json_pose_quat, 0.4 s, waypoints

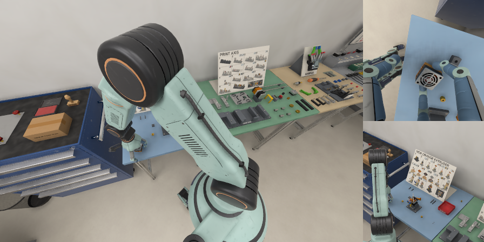R 384 189 28, 1 0 -100, 79 -62 0, 63, tips 0 -60 146, 26 14 147, -26 14 147. Base. Camera 28 164 678, 45 -36 -82, -63 -77 0
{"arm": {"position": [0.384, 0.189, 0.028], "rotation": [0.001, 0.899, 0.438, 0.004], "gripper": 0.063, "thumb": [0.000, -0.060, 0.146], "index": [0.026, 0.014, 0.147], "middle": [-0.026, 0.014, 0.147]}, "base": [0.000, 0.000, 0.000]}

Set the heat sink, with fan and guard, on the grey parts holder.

{"arm": {"position": [0.384, 0.188, 0.027], "gripper": 0.048, "thumb": [0.000, -0.060, 0.147], "index": [0.016, 0.013, 0.145], "middle": [-0.016, 0.012, 0.144]}}
